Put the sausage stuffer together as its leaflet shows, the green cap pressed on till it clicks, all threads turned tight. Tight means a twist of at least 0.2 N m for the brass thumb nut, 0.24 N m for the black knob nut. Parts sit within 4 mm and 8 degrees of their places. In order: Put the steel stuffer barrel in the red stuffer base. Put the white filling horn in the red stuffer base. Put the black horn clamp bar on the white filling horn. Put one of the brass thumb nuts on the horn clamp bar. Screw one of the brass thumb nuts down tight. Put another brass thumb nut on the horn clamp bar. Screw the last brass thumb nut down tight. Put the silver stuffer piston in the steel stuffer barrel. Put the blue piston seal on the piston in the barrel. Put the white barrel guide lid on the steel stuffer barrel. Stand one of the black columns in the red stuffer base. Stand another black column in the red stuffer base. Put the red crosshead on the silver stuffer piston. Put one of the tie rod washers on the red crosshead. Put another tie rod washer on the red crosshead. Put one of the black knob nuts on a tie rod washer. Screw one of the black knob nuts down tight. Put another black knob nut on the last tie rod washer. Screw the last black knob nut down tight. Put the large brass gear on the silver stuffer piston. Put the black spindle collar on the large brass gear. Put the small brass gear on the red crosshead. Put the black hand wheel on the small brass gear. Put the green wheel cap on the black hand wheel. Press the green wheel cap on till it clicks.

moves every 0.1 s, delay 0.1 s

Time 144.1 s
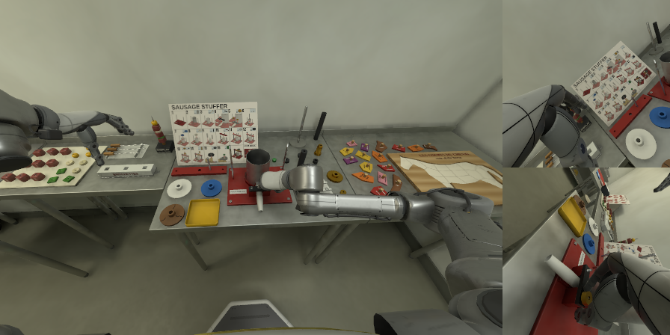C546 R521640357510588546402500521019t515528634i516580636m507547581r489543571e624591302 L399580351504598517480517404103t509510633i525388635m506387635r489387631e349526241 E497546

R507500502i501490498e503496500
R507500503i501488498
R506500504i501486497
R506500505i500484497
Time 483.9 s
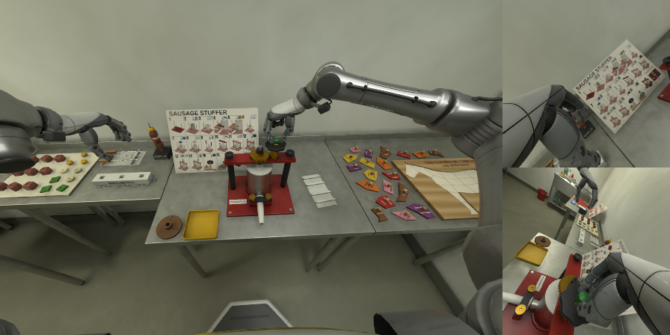C546 R523590373496600498402497521010t516537633i527565636m507562634r489546560e620545318 L399582352504598517479518404060t512487634i525411635m507411636r489410632e349525242 E497546

R501517499t503526489
R502519499t503527489
Rt503529488i496482494m499487494
Rt503530487i496482493m499487493
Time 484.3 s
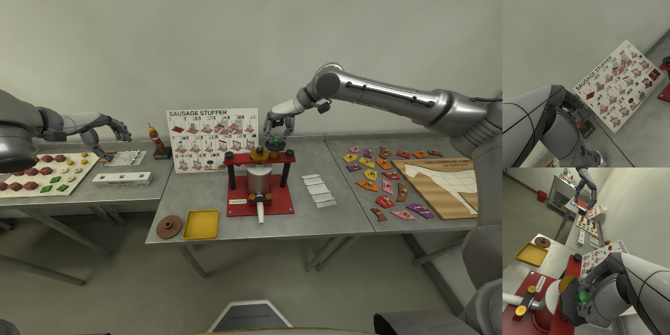C546 R523590374495600497402496522010t516537633i527565636m507562634r489546560e619546319 L399582352504598517479518404060t512487634i525411635m507411636r489410632e349525243 E497546

Rt503530487
Rt503530487i495482493
R501517499t503530487
R501513499t503530487
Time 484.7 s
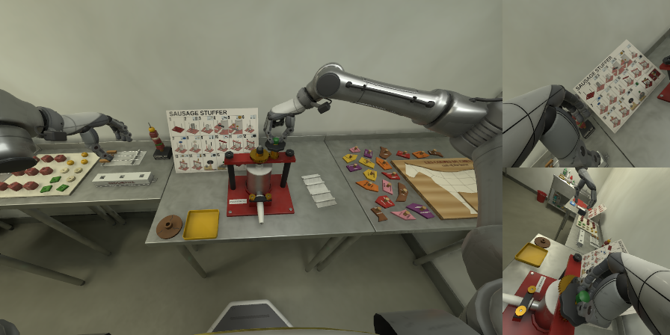C546 R523590374495600496402496522010t516537633i527565636m507562634r489546560e619546319 L399582353504598517479518404060t512487634i525411635m507411636r489410632e349526243 E497546

R501510499t503530487
R501507499t503530487
R501503499t503530487
R501500499t503530487
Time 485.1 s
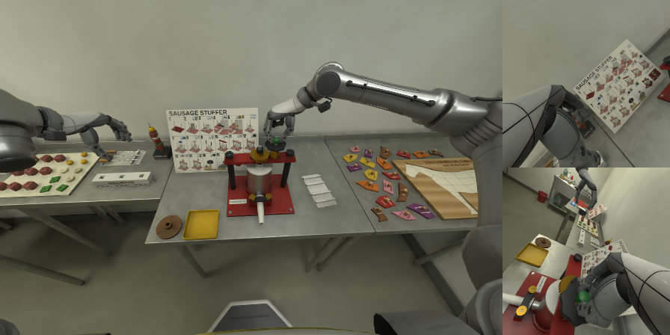C546 R523590373495600495402496521010t516537633i527565636m507562634r489546560e619546318 L399582352504598517479517404060t512487634i525411635m507411636r489410632e349525242 E497546

R501498498t503530487
R501498498t503529488
Rt503529488
Rt503529488i496482493m499487494
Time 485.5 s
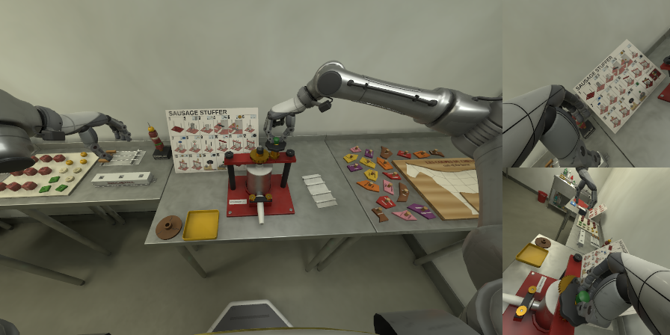C546 R523590372495600496402496521010t516537633i527565636m507562634r489546560e620545317 L399581352504598517479517404060t512487634i525411635m507411636r489410632e349525241 E497546

Rt503528488
R501499499t503528488i496483493m499488494
R501497499t503527489
R501496499500499500500t503527489i495484494
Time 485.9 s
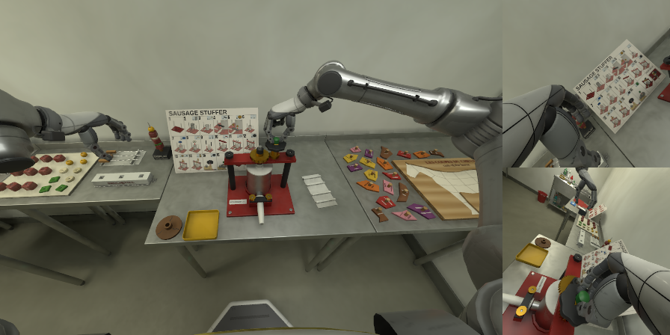C546 R523589372495600496402496522010t516537633i528565636m507562634r489546560e620545317 L399581352504598517479517404060t512487634i525411635m507411636r489410632e349525241 E497546

Rt503527489
Rt503527489
Rt503526489
Rt503526490
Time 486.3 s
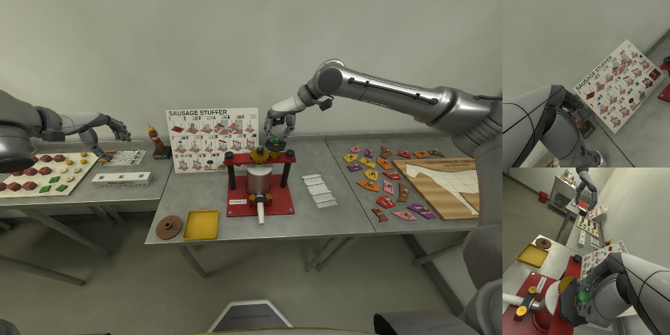C546 R523589372495600496402496521010t516537633i527565636m507562634r489546560e620545318 L399581352504598517479517404060t512487634i525411635m507411636r489410632e349525241 E497546

R501500498t503527489
R501502498t503527489
R501503499t503527489
Rt503527489
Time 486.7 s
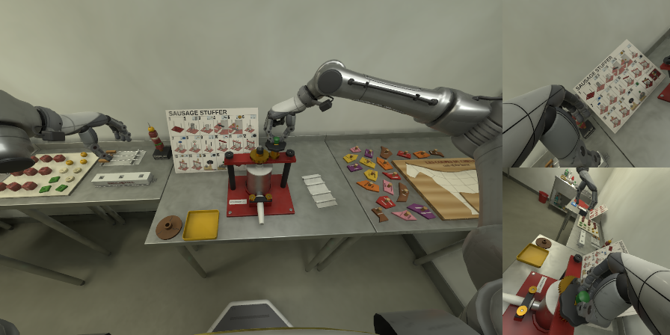C546 R523589372495600496402496521010t516537633i527565636m507562634r489546560e620545318 L399581352504598517479517404060t512487634i525411635m507411636r489410632e349525241 E497546

Rt503527489
Rt503527489
Rt503527489
Rt501514495i498491497m499494497
Rt500501500i500499500m500499500
Rt500499500i500501500m500501500
hold
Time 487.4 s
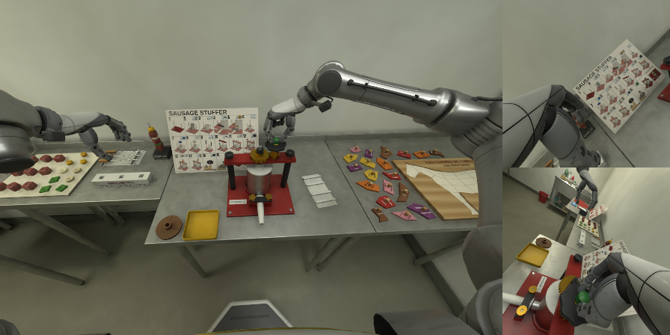C546 R523590372495600496402496521014t516535634i527567636m507563635r489546560e620546318 L399582352504598517479517404060t512487634i525411635m507411636r489410632e349525241 E497546

Rt500500499i499501500m500501500
Rm500501500
Rt499496500i500505500m501505500
Rt498491501i499509499m500511500r500498505
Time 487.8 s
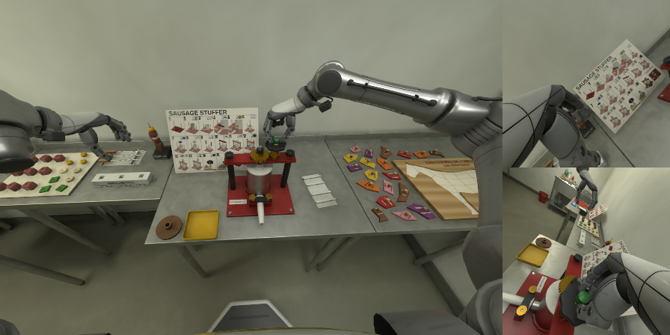C546 R523590372495600496402496521018t516534633i527569636m507566635r489546560e620546318 L399582352504598517479517404060t512487634i525411635m507411636r489410632e349525241 E497546

Rt498490501m500511500r500499506
Rt499495500i499504499m499507500r500499507
Rt500499500r500499506
Ri500499500r500499505
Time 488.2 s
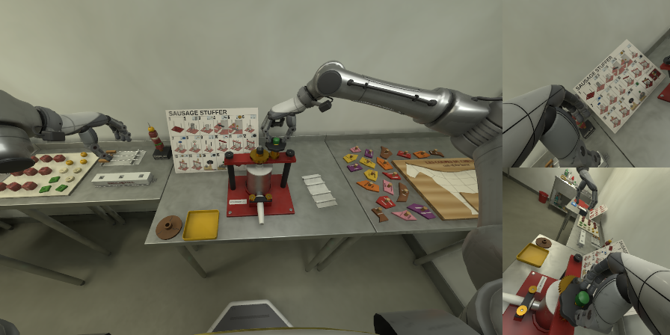C546 R523590372495600496402496521034t514525634i526576635m507576635r489544569e620546318 L399582352504598517479517404060t512487634i525411635m507411636r489410632e349525241 E497546

hold
hold
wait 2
R501496498
R501490498
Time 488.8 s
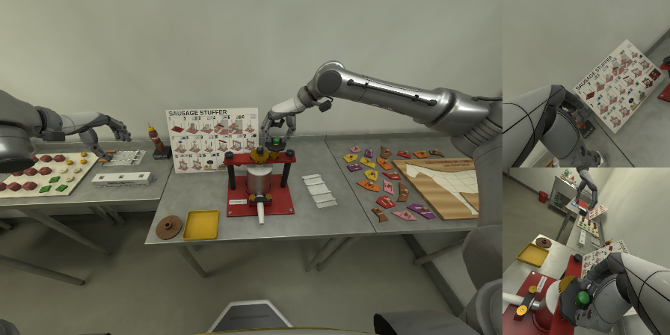C546 R523589372495600496402496521034t514526634i526576635m507576635r489544571e620545318 L399582352504598517479517404060t512487634i525411635m507411636r489410632e349525241 E497546

R501486499e498490501
R501485499e498491501
R501488499
hold
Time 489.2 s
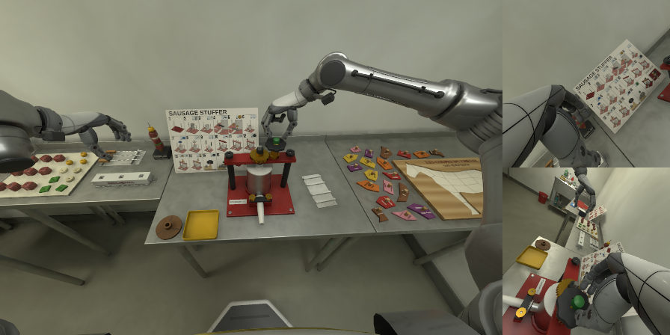C546 R523584372495600496402496521034t515526634i526576635m507576635r489544571e619542318 L399581352504598517479517404060t512487634i525411635m507411636r489410632e349525241 E497546

hold
hold
Rt500502500i500497500m500497500
Rt501504500i500495500m500496500
Rm500496500
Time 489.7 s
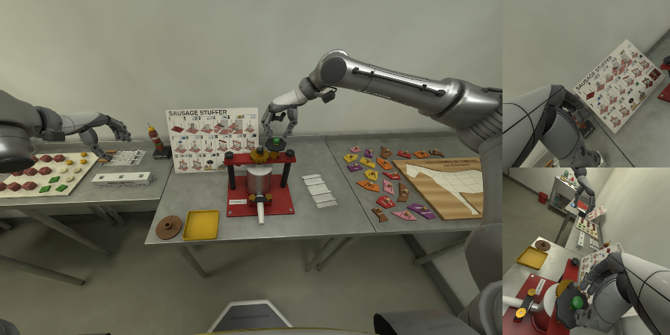C546 R523584372495600496402496521028t515528634i526572635m507573635r489544571e619542318 L399581352504598517479517404060t512487634i525411635m507411636r489410632e349525241 E497546

Rt501503500i500495500m500496500
Rt500503500i500495500m500496500
Rt500503500i500495500m500496500
Rt500503500i500495500m500496500
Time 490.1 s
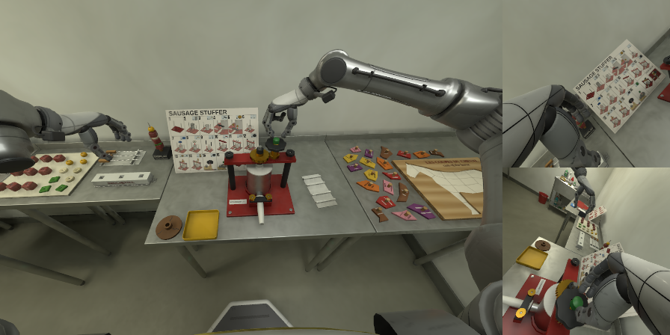C546 R523584372495600496402496521020t515531634i526567635m507569635r489544571e619542318 L399582352504598517479517404060t512487634i525411635m507411636r489410632e349525241 E497546

Rt500503500i500495500m500496500
Rt500503500i500495500m500496500
Rt501503500i500495500m500496500
Rt501504500i500495500m500496500
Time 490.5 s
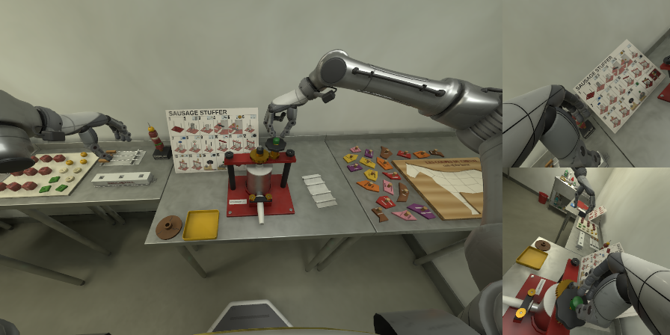C546 R523584372495600496402496521011t516535634i526561636m507564635r489544571e619542318 L399582352504598517479517404060t512487634i525411635m507411636r489410632e349525241 E497546

Ri500494500m500496501
Rt501503501m500496501
Rt501503501m500495500
Rt501504500m500495499
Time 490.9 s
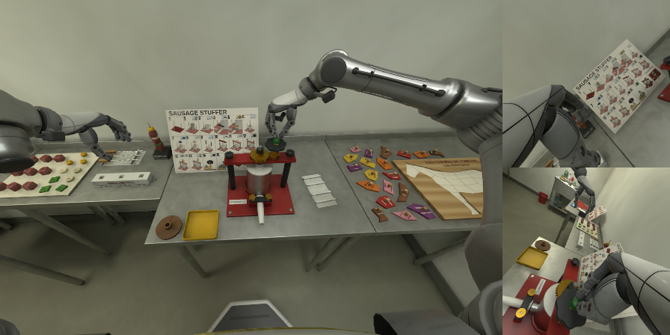C546 R523584372495600496402496521001t517539635i526555636m507558636r489544571e619542318 L399582352504598517479517404060t512487634i525411635m507411636r489410632e349525241 E497546

Rt501506500
Rt501506500m500498500
Rt500503499i499498499m500499499
Rt501511496i498494498m500494498r500500498
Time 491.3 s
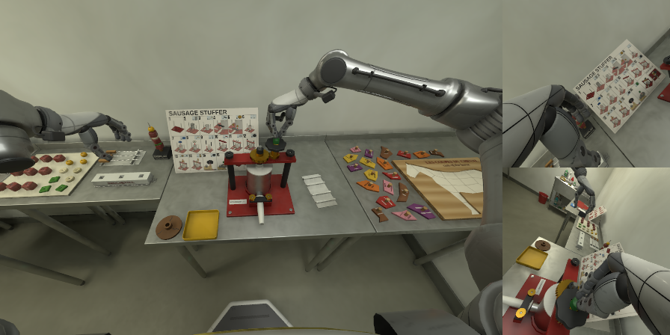C546 R523584372495600496402496521000t517544635i526555636m507555635r489544571e619542318 L399582352504598517479517404060t512487634i525411635m507411636r489410632e349525241 E497546

Rt502518492i497491496m499491495r500500497
Rt501514495i498493497m499494497r500500497
R500500498t500504499i499497499m500499500r500500497
R500502497t500501500i500498500m500501501r500500497
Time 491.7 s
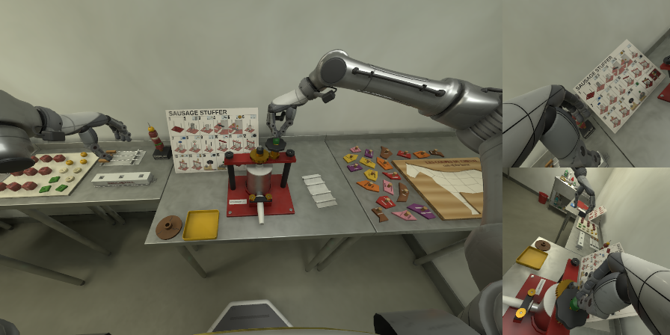C546 R523584372495600496402496521000t518546634i525555636m506552634r489544568e619542318 L399582352504598517479517404060t512487634i525411635m507411636r489410632e349525241 E497546

R500504497t500502499i500498499r500500497
R501505498i500498499r500501498
R501505499
R501507499t502510497i499497499m500498499r500500501
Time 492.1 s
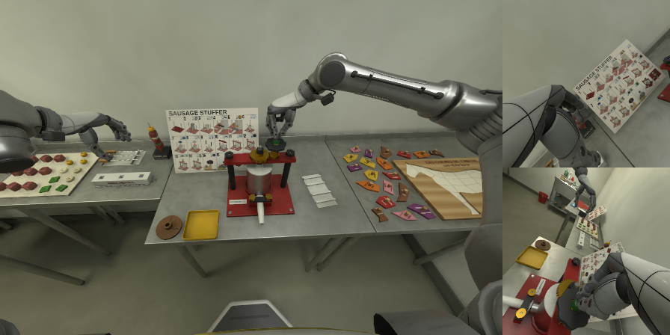C546 R523585372495600496402496521000t517543634i525552635m506552634r489545564e619543318 L399581352504598517479517404060t512487634i525411635m507411636r489410632e349525241 E497546

R502509498t503524490i497491495m500492496r500500501
R502509498t504535482i495485492m499487492r500501499
R501511499t504531485i495484492m499489494r500501497
R500512500t503524489i495485494m498493496
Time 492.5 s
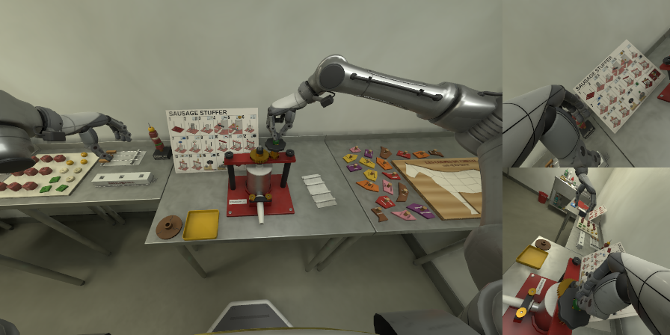C546 R523586373495600496402496521000t518546633i527554635m506547631r489545564e619543318 L399581352504598517479518404060t512487634i525411635m507411636r489410632e348525242 E497546

R500513500t502518493i496488496m500498500
Rt501512496i497491497m501502502r500500501
Rt500505499i497494498m502505503
R499513499t500503499i497495498r500499503
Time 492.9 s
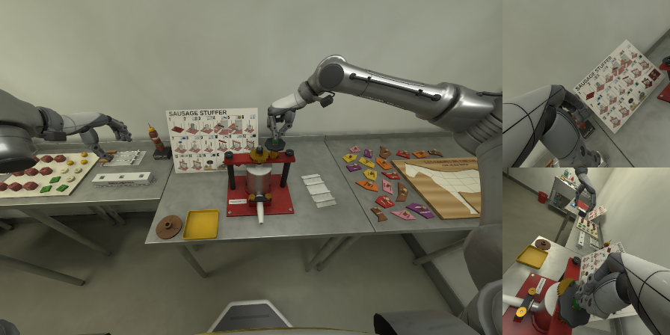C546 R523586373495600496402496521000t518547633i527553636m506547632r489545563e619544319 L399582352504598517479517404060t512487634i525411635m507411636r489410632e348525243 E497546

Rt500504499r500499503
Rt500504499r500499503
Rt500504499
R500510499t500505499
R500505499t500505499
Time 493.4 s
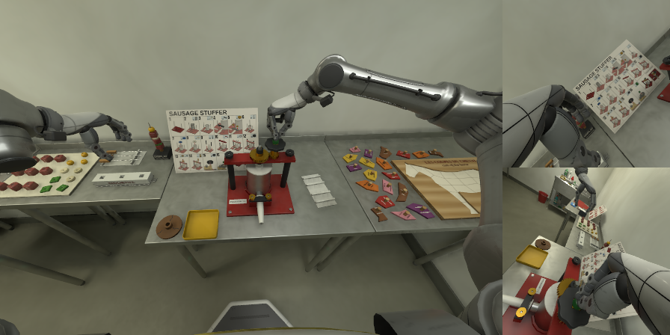C546 R523586373495600496402496521000t518546633i527553635m506547632r489544567e619543319 L399581352504598517479517404060t512487634i525411635m507411636r489410632e348525243 E497546

R500501499t500505498
R500496499t500505498
R501494498t500505498
R501495498t500503499i499499499m500505502r500500501
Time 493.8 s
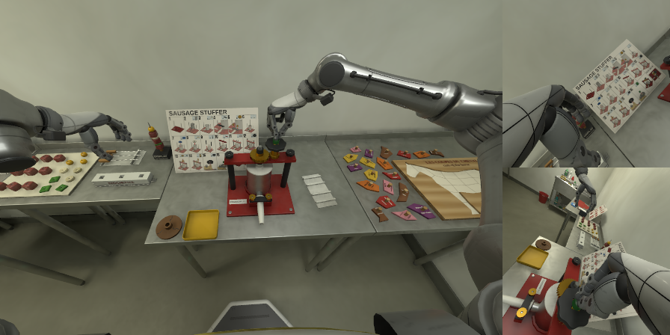C546 R523585372495600495402497521000t518546634i526553635m506547632r489544567e619543318 L399582352504598517479517404060t512487634i525411635m507411636r489410632e349525241 E497546

Rr500500502
R501498498t500505499i498498499
Rt500507498m500503502r500500501
Rt501508497i498496498m500502501r500500499
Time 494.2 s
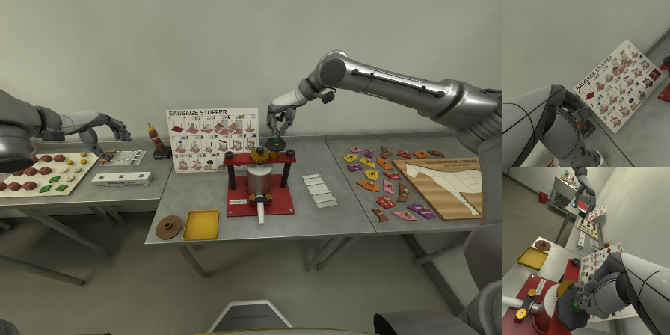C546 R523584372495600496402496521000t518546634i526554636m506548632r489544569e619542318 L399581352504598517479517404060t512487634i525411635m507411636r489410632e349525241 E497546

Rt500505498i499497498m501503501r500500497
Rt500500499i500500499m501505503
Rt500499499i501505501m500507503
Rt499491500i502508501m500515504r500500501
